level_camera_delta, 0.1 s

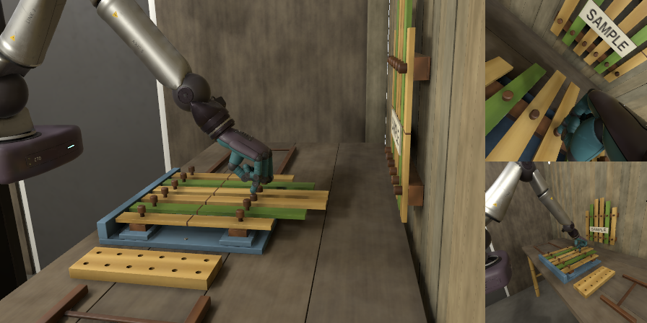R 11 296 881, 1 100 0, 98 -1 -21, 0, tips 21 44 81, 18 42 122, 6 44 74, -10 40 66, -22 39 60. Base. Camera 362, -1 26 97, 100 5 0

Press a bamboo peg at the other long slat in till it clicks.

R494512501500500502500t500500500i498510503m500499500r500500500l500500501 B500500500
